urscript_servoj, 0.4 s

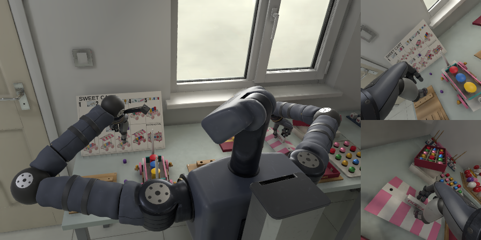R joints 99 57 -121 70 67 -82 111, 567 -570 45, 0 0 -100, -4 -100 0, 28, tips 15 25 124, 24 68 125, 6 69 125, -9 40 67, -21 39 60. L joints 100 70 -73 124 82 -84 45, 469 260 262, 0 0 -100, -98 17 0, 10, tips 15 -29 124, 15 -65 125, 7 -43 75, -10 -40 66, -22 -39 60. Torso joints 577. Base. Camera -391 323 868, 81 -27 -53, -30 -95 2
servoj([1.7315, 0.9925, -2.1033, 1.2156, 1.1620, -1.4231, 1.9326]) # right
rq_move(179) # right
set_thumb([0.015, 0.025, 0.124]) # right
set_index([0.024, 0.068, 0.125]) # right
set_middle([0.006, 0.069, 0.125]) # right
set_ring([-0.009, 0.040, 0.067]) # right
set_little([-0.021, 0.039, 0.060]) # right
servoj([1.7498, 1.2197, -1.2730, 2.1625, 1.4305, -1.4579, 0.7776]) # left
rq_move(229) # left
set_thumb([0.015, -0.029, 0.124]) # left
set_index([0.015, -0.065, 0.125]) # left
set_middle([0.007, -0.043, 0.075]) # left
set_ring([-0.010, -0.040, 0.066]) # left
set_little([-0.022, -0.039, 0.060]) # left
set_torso([0.577])
set_base([0.000, 0.000, 0.0000])

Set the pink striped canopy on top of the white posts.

servoj([1.7327, 0.9993, -2.1007, 1.2190, 1.1647, -1.4149, 1.9226]) # right
rq_move(204) # right
set_thumb([0.015, 0.029, 0.124]) # right
set_index([0.024, 0.063, 0.125]) # right
set_middle([0.006, 0.063, 0.125]) # right
set_ring([-0.010, 0.040, 0.067]) # right
rq_move(228) # left
set_thumb([0.015, -0.028, 0.125]) # left
set_ring([-0.010, -0.040, 0.065]) # left
set_little([-0.021, -0.039, 0.059]) # left
set_base([0.000, 0.000, 0.0003])
